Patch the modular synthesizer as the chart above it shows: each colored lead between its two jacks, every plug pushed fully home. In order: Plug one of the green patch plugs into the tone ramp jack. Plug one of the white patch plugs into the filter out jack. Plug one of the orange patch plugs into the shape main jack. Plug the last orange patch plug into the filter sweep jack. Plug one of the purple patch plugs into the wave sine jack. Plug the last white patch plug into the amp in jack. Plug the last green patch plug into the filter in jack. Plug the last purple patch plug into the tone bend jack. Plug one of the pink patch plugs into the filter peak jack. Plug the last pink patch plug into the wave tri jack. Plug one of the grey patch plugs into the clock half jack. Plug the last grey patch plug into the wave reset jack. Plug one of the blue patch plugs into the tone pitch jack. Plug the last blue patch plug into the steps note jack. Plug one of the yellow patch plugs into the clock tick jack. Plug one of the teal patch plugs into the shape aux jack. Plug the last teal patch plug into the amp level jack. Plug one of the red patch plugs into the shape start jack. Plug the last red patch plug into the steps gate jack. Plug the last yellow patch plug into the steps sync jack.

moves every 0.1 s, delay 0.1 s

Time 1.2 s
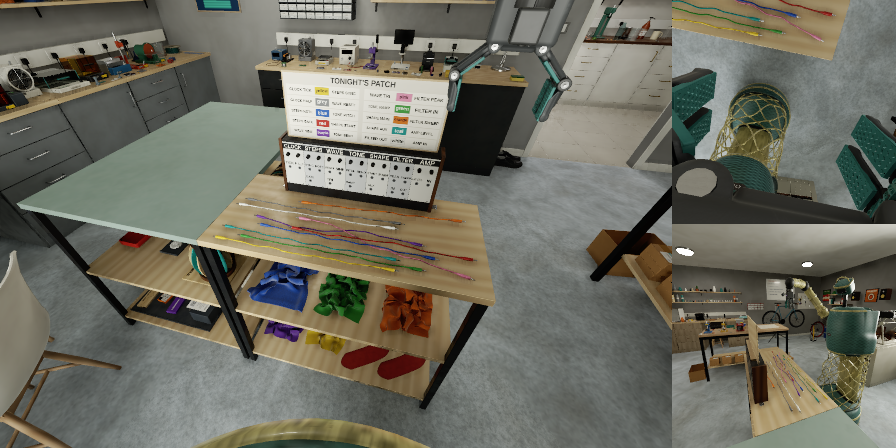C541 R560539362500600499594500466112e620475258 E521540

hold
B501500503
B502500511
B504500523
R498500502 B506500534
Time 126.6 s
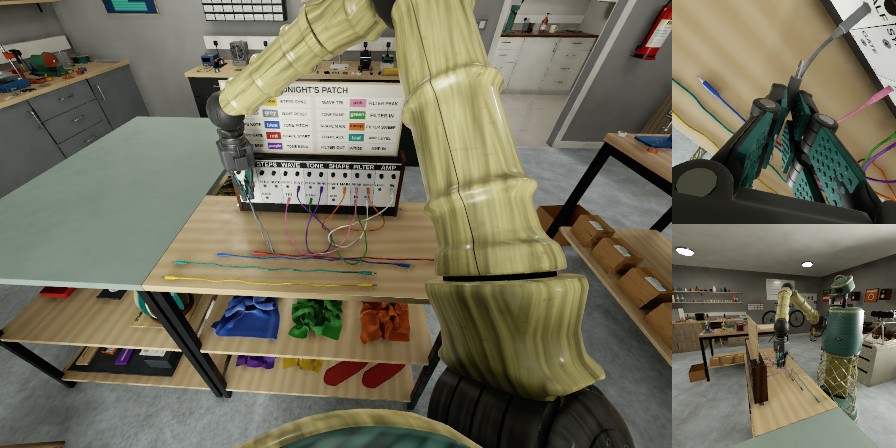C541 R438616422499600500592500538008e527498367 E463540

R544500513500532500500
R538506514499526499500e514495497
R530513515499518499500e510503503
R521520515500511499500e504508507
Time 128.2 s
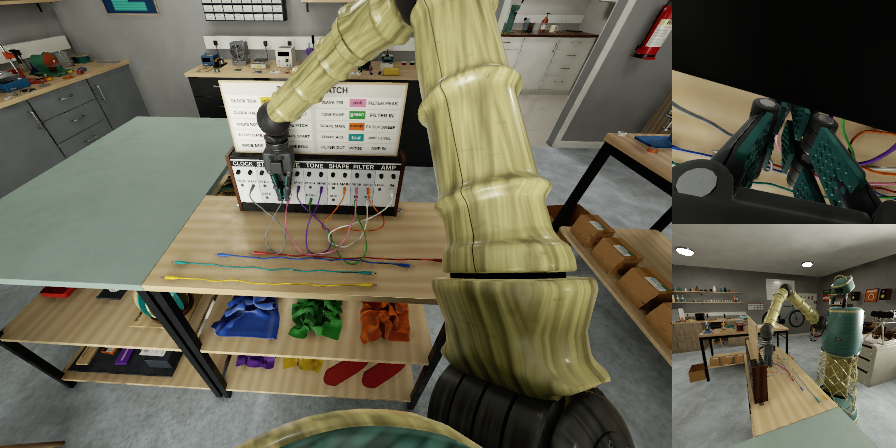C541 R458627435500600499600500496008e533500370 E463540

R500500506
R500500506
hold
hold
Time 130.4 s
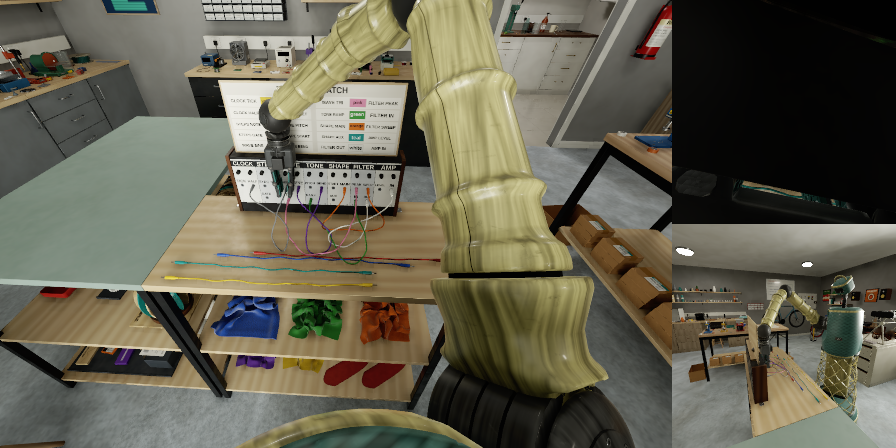C541 R458625437500600499600500495028e532501369 E463540

R487472477501496500500e504483487
R481479472501490500500
R473490468500480500500
R468498465500471500500
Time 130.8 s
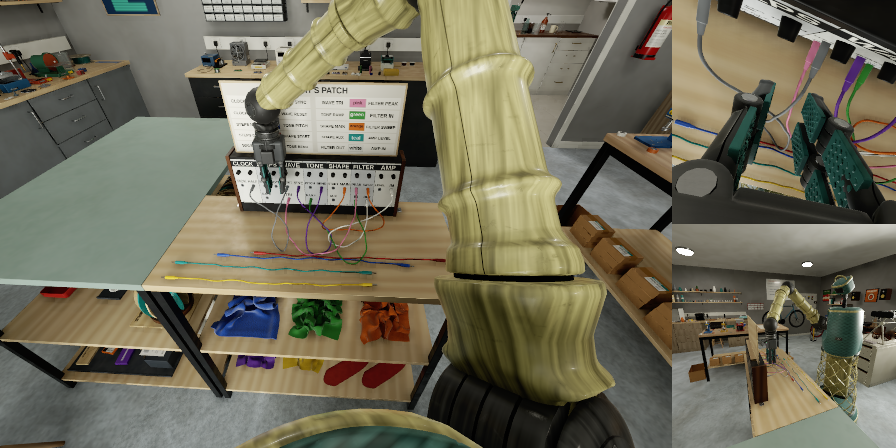C541 R450616426500600500599500511028e532494365 E463540

R465502463500466500500e493504503
R465503463499464500500e493508506
R466505465499463500500e490509506
R467506465500463500500e488509506
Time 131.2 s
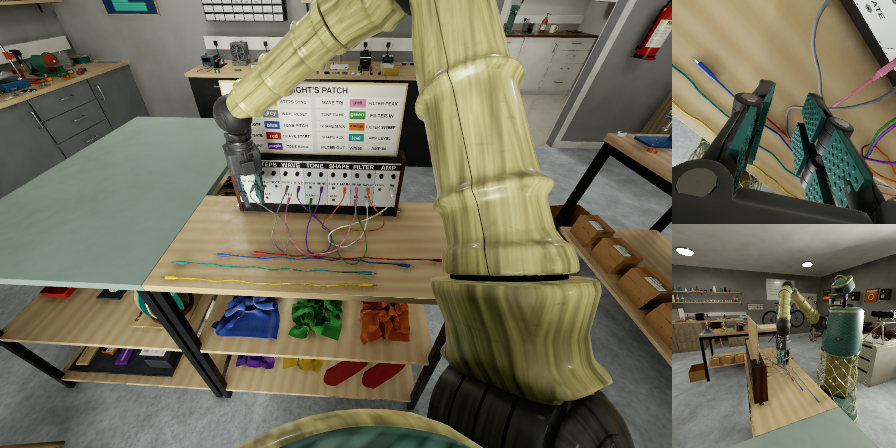C541 R435617411500600500580500560028e528496366 E463540

R469509467500465500500e487511507
R472513470500468500500e486513508
R476520475500470500500e486516510
R481527481500471500500
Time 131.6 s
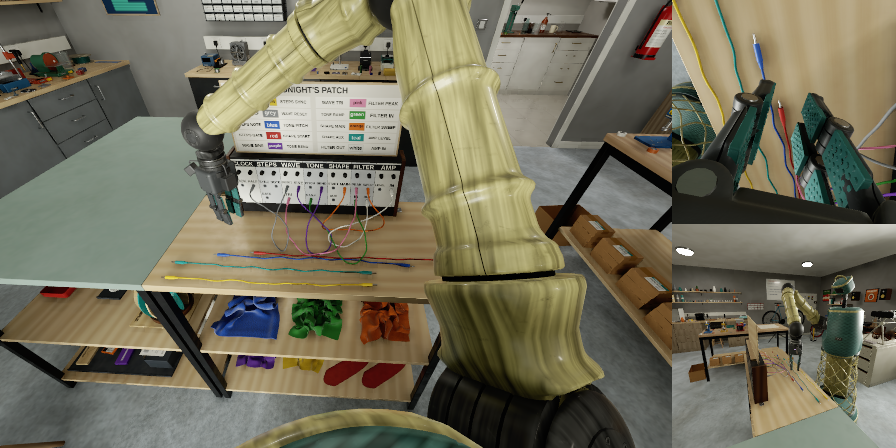C541 R424623398501600501542499591028e522502369 E463540

R487535487499473500500
R492541492499477501500
R496540496500485501500e491524513
R499534499500493501500e492519510
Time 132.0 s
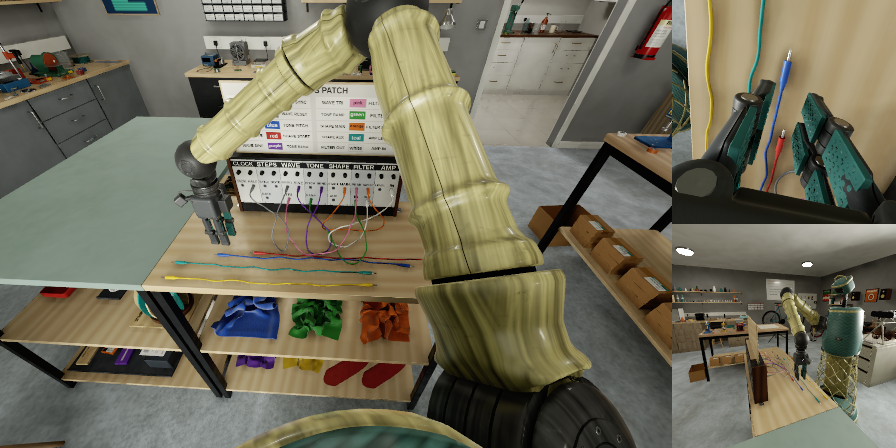C541 R420640394500600500509500600028e516512375 E463540

R500520500500497500500e495511505
R501507500
R500500499
hold
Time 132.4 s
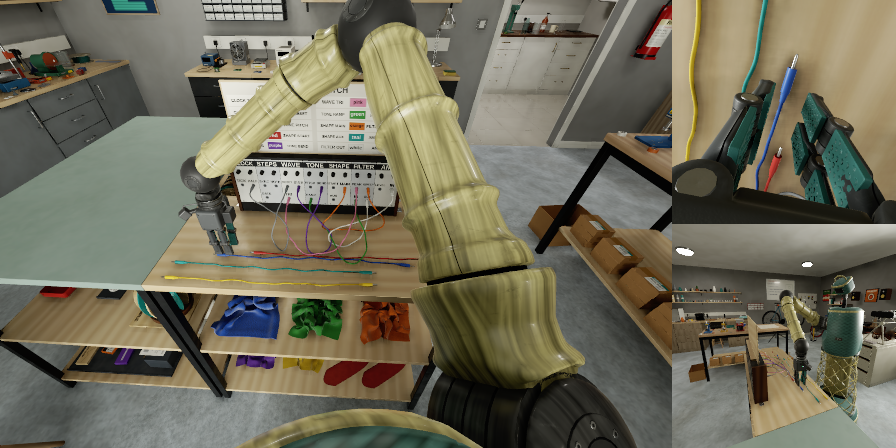C541 R420645394500600500507500600028e515515376 E463540

hold
hold
R500508499500500501494
R500515499
R500518499500500500500
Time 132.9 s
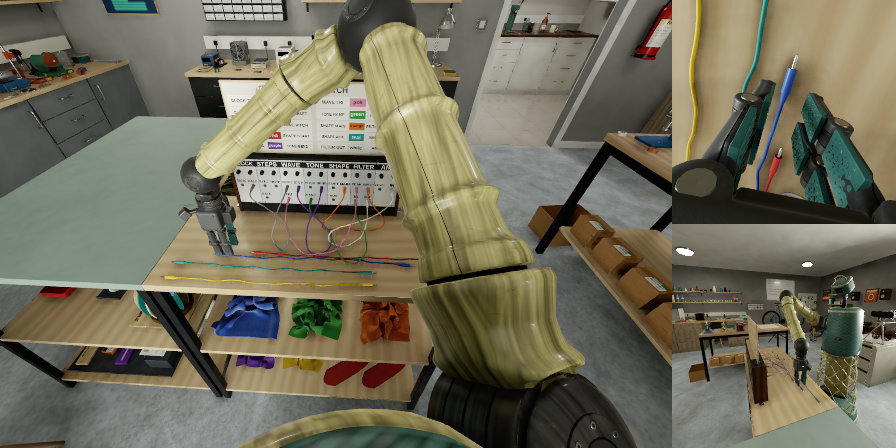C541 R420647394500600500507500600022e514516377 E463540

R499516499
R499511499
R500506500
hold
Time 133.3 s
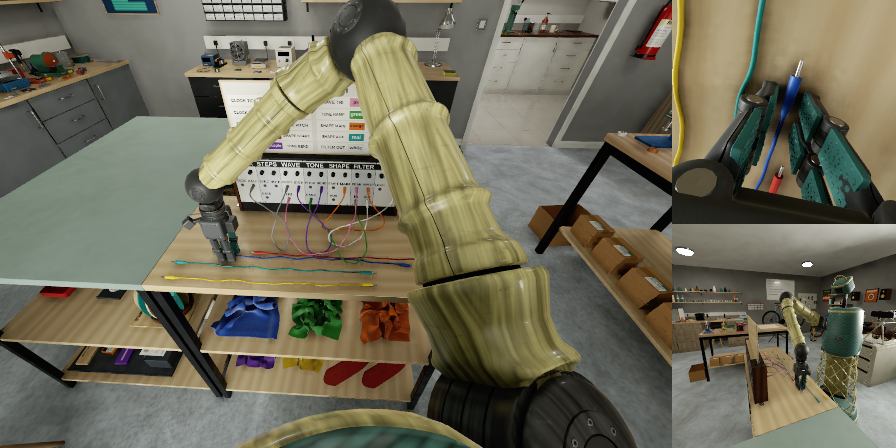C541 R419652393500600500507500600022e511518377 E463540

hold
R500503500500500500490
R500503500500500500490
R500503500501500500480
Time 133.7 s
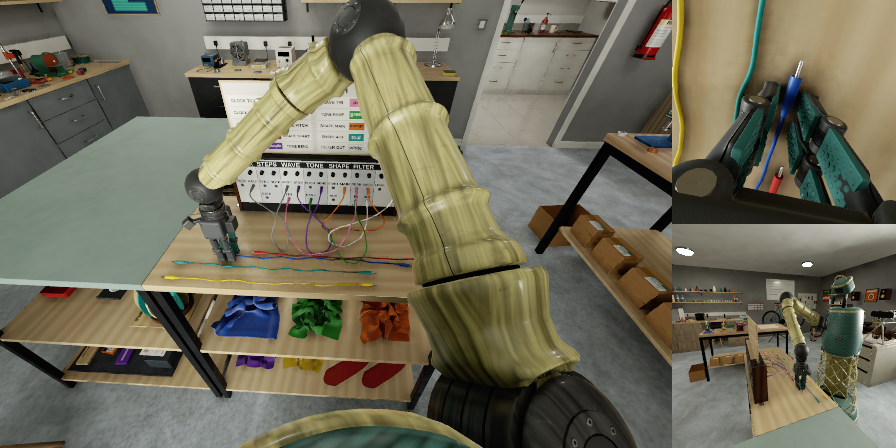C541 R419653393500600499507501600012e511518377 E463540

hold
hold
hold
R501491501e507498501
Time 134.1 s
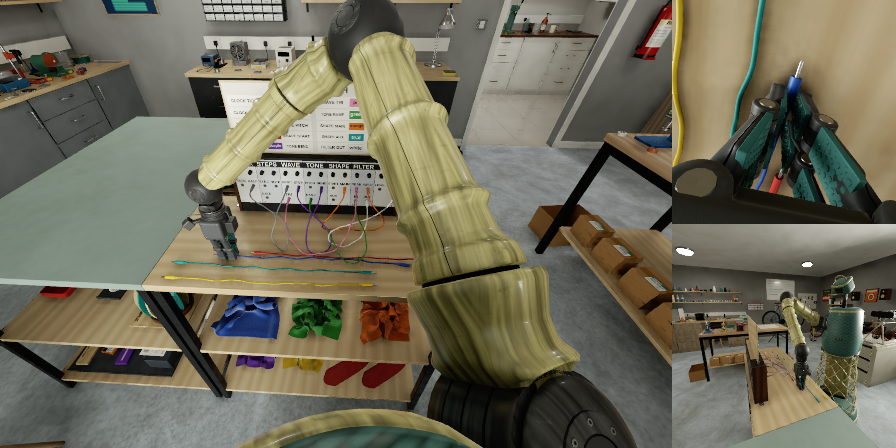C541 R419653393500600500507500600008e511518377 E463540

R500472501
R499451501500501500500
R498437502500503500500e519474489
R495432507500505500500e519475488
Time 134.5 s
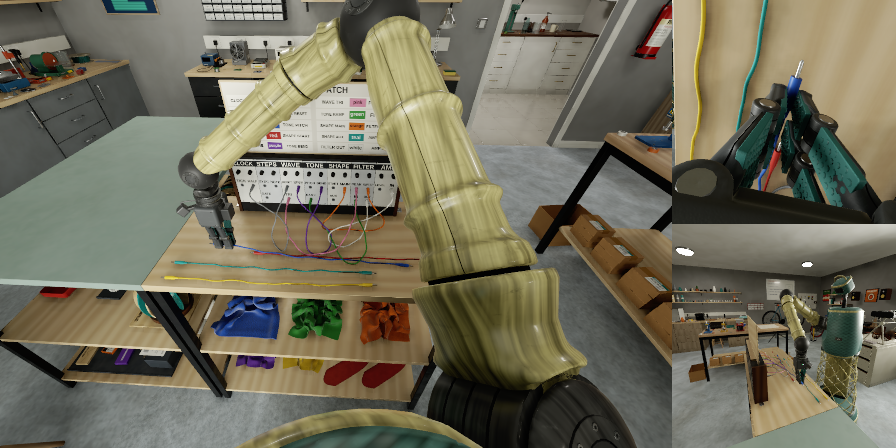C541 R419635394500600501509499600008e518510374 E463540

R493432513499507500500e513477487
R491433518499509500500e507479487
R489434520500511500500e502482487
R488435521500513499500e497484487
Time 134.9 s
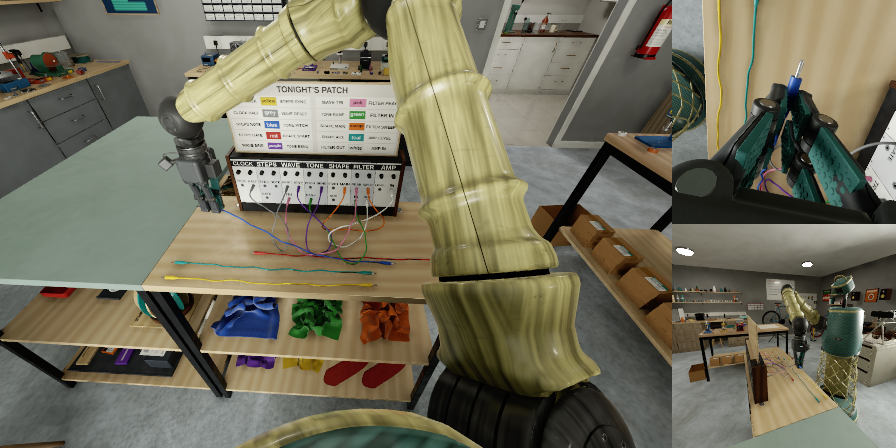C541 R415606401499600500522500598008e522501368 E463540

R488436521500514499500e493485487
R488436522500515500500e490486487
R488436522500515500500e487487486
R488436522500514500500e483489487
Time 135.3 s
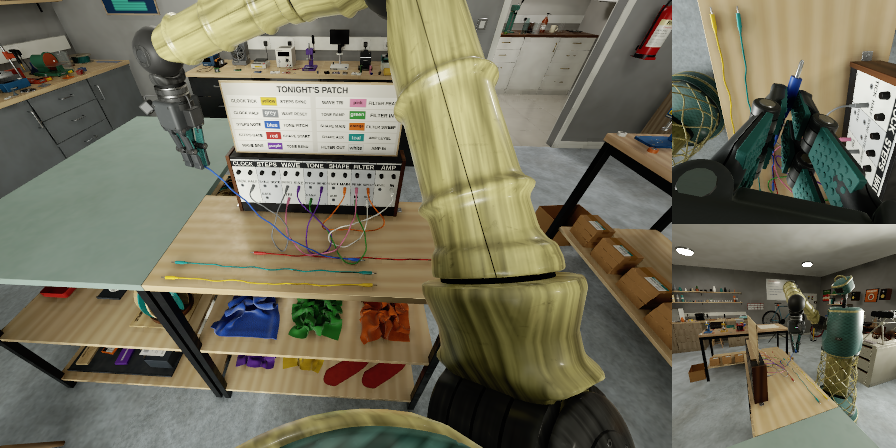C541 R410578410500600499542501591008e518495363 E463540

R487436522501514500500e480491487
R488436522501515500500e476494488
R488436522501515500500e471498489
R488437522500515499500e465503490
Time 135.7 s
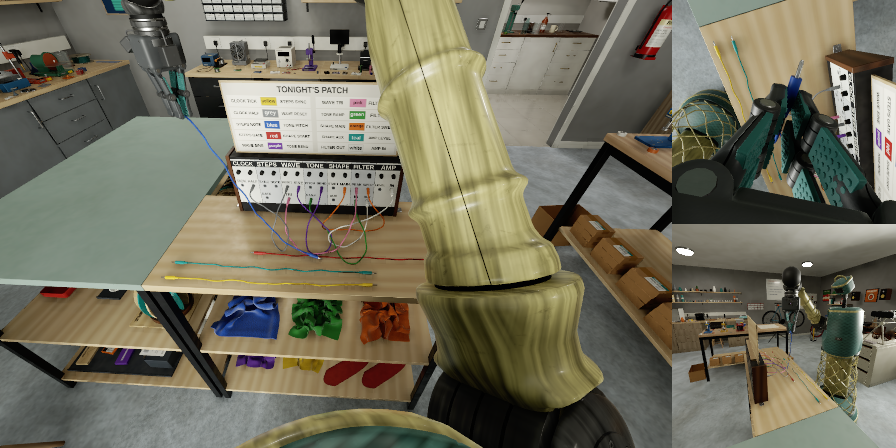C541 R405550420499600500560501580008e509492358 E463540

R488439522500514499500e460508491
R490445520501513500500e460511493
R495454518501511500500
R506471513501509500500
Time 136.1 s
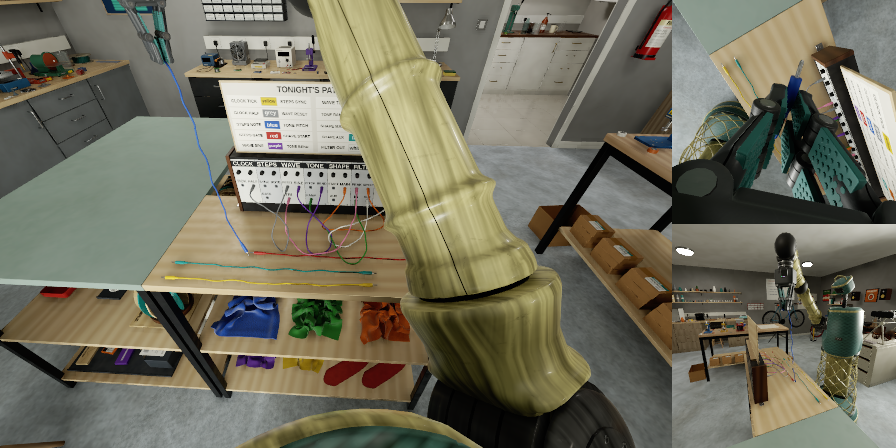C541 R401526429499600500574501567008e493497355 E463540

R519494507500508499500
R532516502500509499500
R539532497500511500500
R542542493500513501500
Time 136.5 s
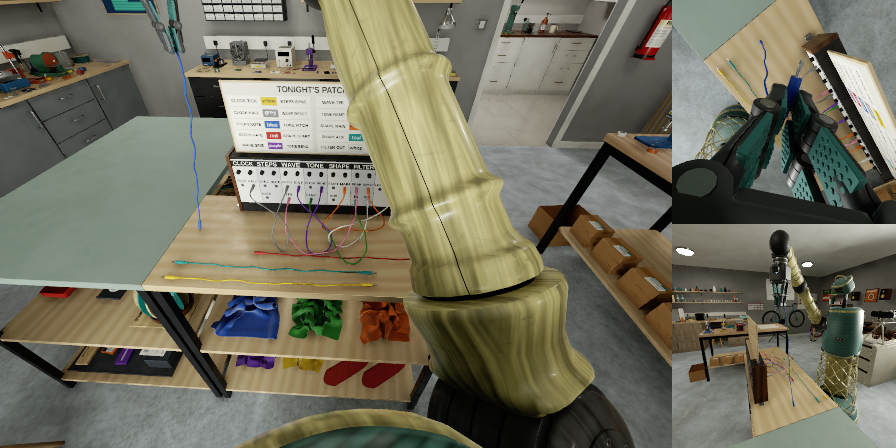C541 R413531430500600500583500556008e506491355 E463540

R543547491500514501500e560483502
R544549491500514500500e555489503
R544552493499514500500
R543554495499514500500
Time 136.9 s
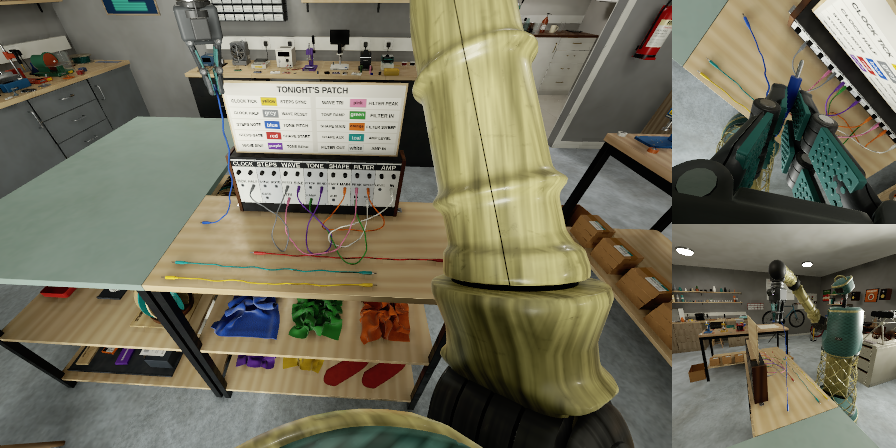C541 R432552427500600501593500537008e529485356 E463540

R540555496499514500500
R538556497500514499500e529503503
R537556499500514499500e525505505
R537557500500514500500e522506506
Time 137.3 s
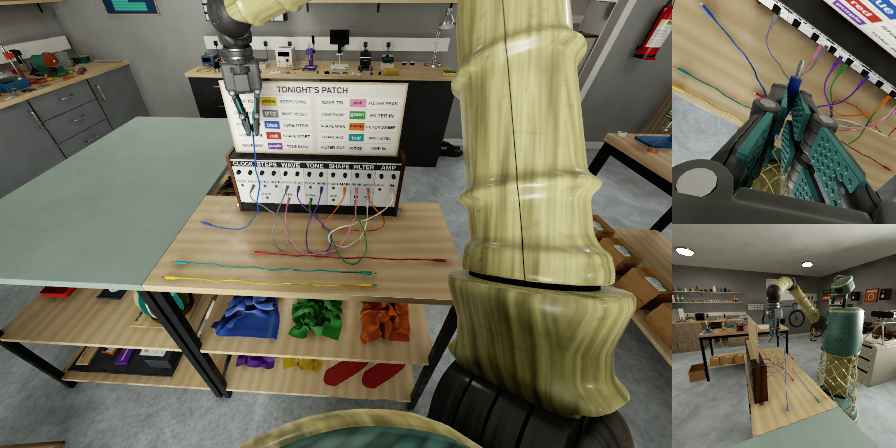C541 R449577426500600500599500516008e543486357 E463540

R536557500500512500500e520507507
R536557499500510500500e517509508
R536557500500509500500e516511509
R535557501500507500500e514513511
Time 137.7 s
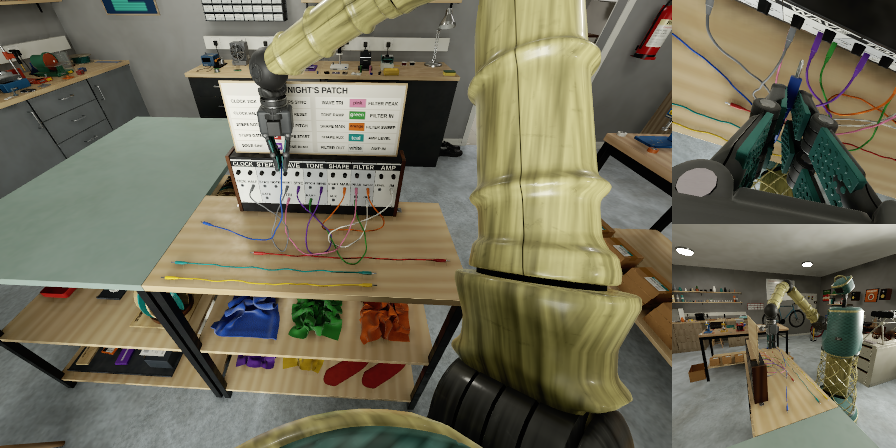C541 R465602426500600500600500500008e551490360 E463540

R531555504500504500500e510516513
R525549507500502500500e505518514
R516539511e500517514
R508527511e497514512
